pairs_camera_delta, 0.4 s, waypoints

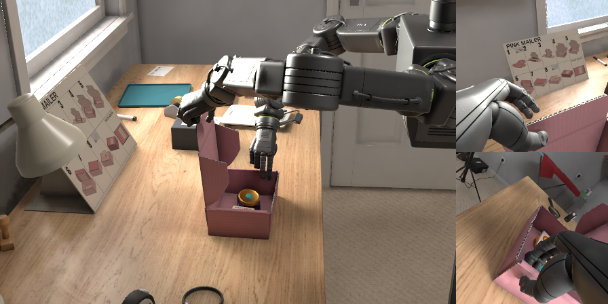R 104 58 1694, 0 94 35, -23 34 -91, 14, tips 14 29 102, 19 55 104, 5 56 103, -8 33 54, -18 33 49. L -65 -77 1495, 10 53 84, 99 4 -15, 27, tips 13 -20 104, 20 -59 105, 5 -59 105, -8 -33 55, -18 -33 50. Base. Camera 1590, -2 -90 -43

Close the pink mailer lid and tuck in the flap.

R: position x=+0 y=+1 z=+1 rotation rx=-0.2 ry=+0.0 rz=+0.1 grip=+16 thumb thumb_x=-1 thumb_y=-11 thumb_z=+2 index index_x=+0 index_y=+5 index_z=+1 middle middle_x=+0 middle_y=+4 middle_z=+1 ring ring_x=+0 ring_y=+0 ring_z=+1 little little_x=+0 little_y=+0 little_z=+0 | L: position x=+3 y=+4 z=+9 rotation rx=+0.2 ry=+0.3 rz=+0.3 grip=-3 thumb thumb_x=+0 thumb_y=+0 thumb_z=+0 index index_x=+0 index_y=+2 index_z=+0 middle middle_x=+0 middle_y=+1 middle_z=+0 ring ring_x=+0 ring_y=+0 ring_z=+0 little little_x=+0 little_y=+0 little_z=-1 | base forward=+0 left=+0 turn_left=+0.0
